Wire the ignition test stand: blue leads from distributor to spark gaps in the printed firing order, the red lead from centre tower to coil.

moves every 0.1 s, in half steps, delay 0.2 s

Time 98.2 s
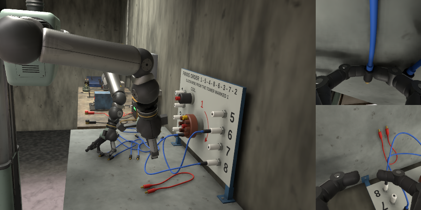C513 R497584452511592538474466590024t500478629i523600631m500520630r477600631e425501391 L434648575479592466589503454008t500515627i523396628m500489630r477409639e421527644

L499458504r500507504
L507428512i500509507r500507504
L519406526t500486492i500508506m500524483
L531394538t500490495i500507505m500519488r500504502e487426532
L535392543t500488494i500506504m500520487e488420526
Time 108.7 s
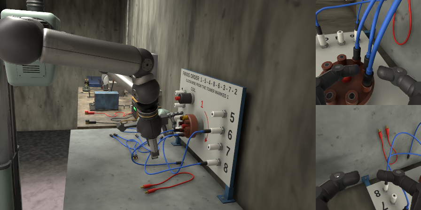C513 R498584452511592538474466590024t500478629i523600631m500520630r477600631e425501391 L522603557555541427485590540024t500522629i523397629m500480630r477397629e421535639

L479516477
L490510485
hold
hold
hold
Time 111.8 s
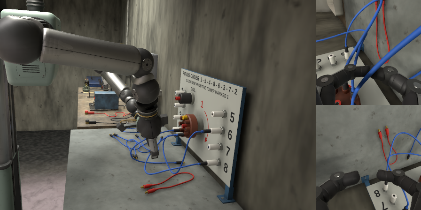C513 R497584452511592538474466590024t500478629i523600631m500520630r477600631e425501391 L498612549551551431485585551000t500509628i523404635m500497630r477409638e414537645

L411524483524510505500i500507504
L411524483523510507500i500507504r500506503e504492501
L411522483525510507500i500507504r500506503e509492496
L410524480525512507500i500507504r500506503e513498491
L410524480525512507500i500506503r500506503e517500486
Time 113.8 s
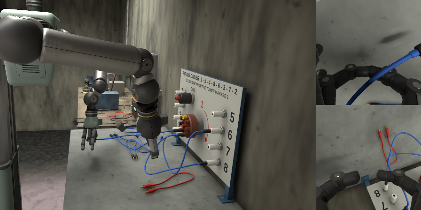C513 R497584452511592538474466590024t500478629i523600631m500520630r477600631e425501391 L421632572508598482507518598000t500508628i523422645m500497629r477422645e412525652

hold
hold
hold
L497500503500504500500t500486490i500498499m500523481r500499499
L497502503500506500500t500500501i500489495m500506496r500490494
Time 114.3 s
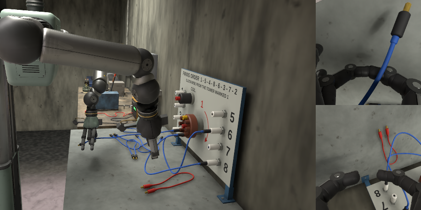C513 R497584452511592538474466590024t500478629i523600631m500520630r477600631e425501391 L421632572508598482507518598000t500508628i523422645m500497629r477422645e412525653

L499506504500508500500t500520507i500482490m500478508r500483490
L499508504500510500500t500528508i500484490m500465509r500481488
L497510503500512500500t500531506i500488491r500485489
L498512506500514500500t500527502i500490492r500490493
L498512506500516500500t500520500
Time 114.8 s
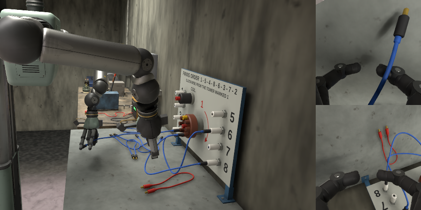C513 R497584452511592538474466590024t500478629i523600631m500520630r477600631e425501391 L421633573506598481514518597034t500526635i523406636m500474638r477405635e412525653

L498512506498516499500t500514499
L498514506498518499500t500507499
L498514508501518498500t500501499
L498510506501514498500t500497499e494510500
L498510506500512500500t500493500e489514503
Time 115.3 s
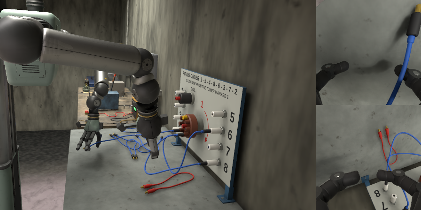C513 R497584452511592538474466590024t500478629i523600631m500520630r477600631e425501391 L421637574503598480530518594070t500550636i523397629m500462639r477397629e412526653

L499508504500510500500t500491501e494510500
L497506503500508500500t500492501e501502498
L499504504500506500500
L499502502500504500500t500497501
hold
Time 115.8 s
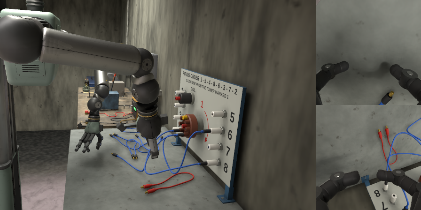C513 R497584452511592538474466590024t500478629i523600631m500520630r477600631e425501391 L421640575501598480539518590062t500542636i523397629m500462639r477397629e410528653

hold
hold
L497480503
L497458503
L497442503
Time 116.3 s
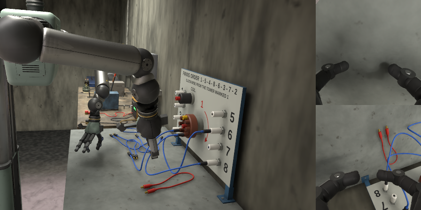C513 R497584452511592538474466590024t500478629i523600631m500520630r477600631e425501391 L421639575500598480540518590060t500540637i523397629m500462639r477397629e411528652

L497432503501502498500
L498442501
L498460501500500500500
L498480501
hold
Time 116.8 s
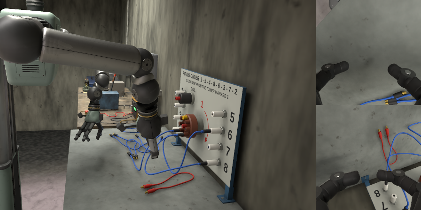C513 R497584452511592538474466590024t500478629i523600631m500520630r477600631e425501391 L421624576501598480541517590060t500540637i523397629m500462639r477397629e410520656

hold
hold
L496498501
L506498502501492502500t500497495m500503495
L524498503503480503500t500493492m500507492
L541498501507464506500t500490493m500509493e533492480
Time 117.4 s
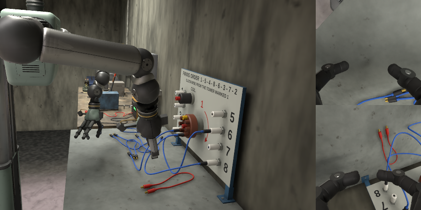C513 R497584452511592538474466590024t500478629i523600631m500520630r477600631e425501391 L421623576501598480540518590059t500540637i523397629m500462638r477397629e410518656

L553496503508450509500t500491495m500510496e542488470
L556496501510442509500m500510499
L556496501510438509500t500496500m500505500
L551496502510438507500t500497501m500505500
L547496503511438505500t500495501
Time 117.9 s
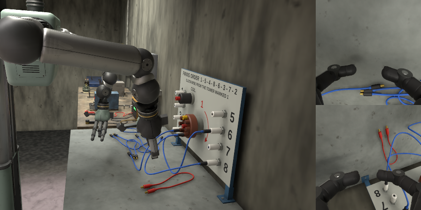C513 R498584452511592538474466590024t500478629i523600631m500520630r477600631e425501391 L434622576501599488497512599034t500528628i523397629m500476631r477397629e418517650

L549498502512438503500t500496500m500503499
L553498503512436503500t500491497i500503502m500511494r500504503
L554498501512436501500t500499500i500501500m500501500r500501500e534500460
L551500502513438499500t500499500m500502500e532500459
L549502502511436499500t500501501i500498498m500495503r500497498e528506460
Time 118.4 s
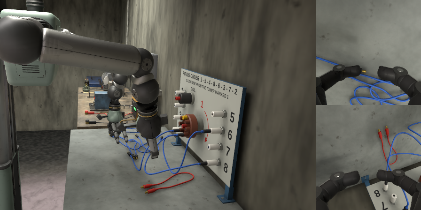C513 R497584452511592538474466590024t500478629i523600631m500520630r477600631e425501391 L449622577500600499441501581019t500521628i523399630m500484628r477400631e427518641

L541506501511438497500i500499500r500499500e529500458
L539508503512438495500r500499500e532490455
L537510502510438493500i500500501e525502457
L533516501510436493500e520512458
L529520500510436493500e525504451
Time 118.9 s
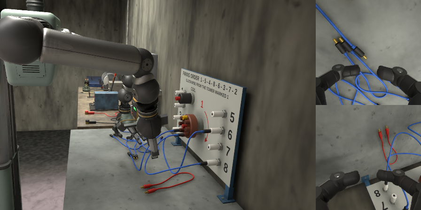C513 R497584452511592538474466590024t500478629i523600631m500520630r477600631e425501391 L462623577500600510405497532024t500522629i523397629m500480630r477397629e435517630

L525524501511438491500i500499499e523506450
L520528502512440489500i500498498
L510534501509452490500
L504536501506470493500
L499530502504484495500
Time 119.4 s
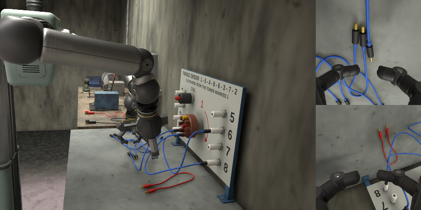C513 R497584452511592538474466590024t500478629i523600631m500520630r477600631e425501391 L469629577499598519402503479024t500522628i523399631m500480630r477398630e440521618

hold
hold
hold
hold
L494520507500496500500
L490540514500492500500
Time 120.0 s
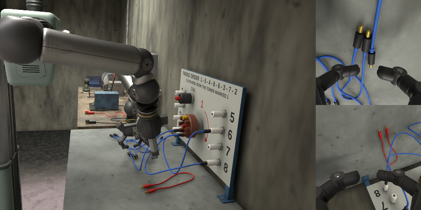C513 R497584452511592538474466590024t500478629i523600631m500520630r477600631e425501391 L470635578500597522407508465024t500522628i523399631m500480630r477398630e440526615

L488544513500492500500
L491536508
L485522500498498499500
L477508493
L474504490
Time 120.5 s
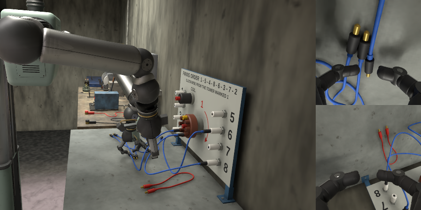C513 R497584452511592538474466590024t500478629i523600631m500520630r477600631e425501391 L469643580498597522409508460024t500522628i523399631m500480630r477398630e438531614

L476504491
L483510495
L488516497
L492512498
Lt500500501
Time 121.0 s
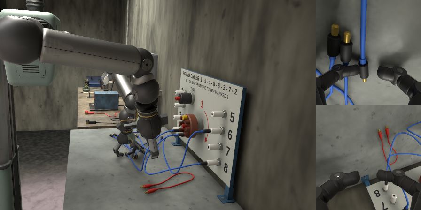C513 R497584452511592538474466590024t500478629i523600631m500520630r477600631e425501391 L463647578499598522409508460024t500522628i523399631m500480631r477398630e437534615

hold
hold
Lt500498502i500498498m500503501
Lt500496501m500504500
Lm500504500
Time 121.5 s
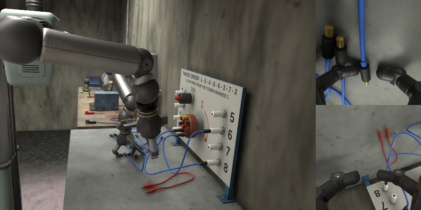C513 R497584452511592538474466590024t500478629i523600631m500520630r477600631e425501391 L463648577499598522409508460023t500521628i523399631m500480630r477398630e436535614

Lt500497501m500505500
Lt500497501
Lm500505500
Lt500497500m500505500
Lm500504500
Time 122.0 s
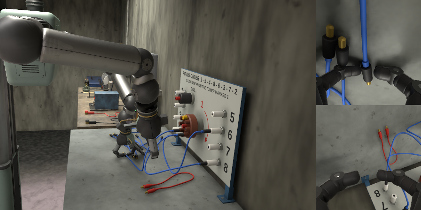C513 R497584452511592538474466590024t500478629i523600631m500520630r477600631e425501391 L463647577499598522409508460016t500517628i523400631m500483630r477398630e437535614

Lt500502500m500501500
Lt500495497i500499499m500511494r500501501
Lt500488492i500502502m500521486r500504503
Lt500483488i500505504m500527480r500507506
Lt500484489i500507505m500524484r500506505
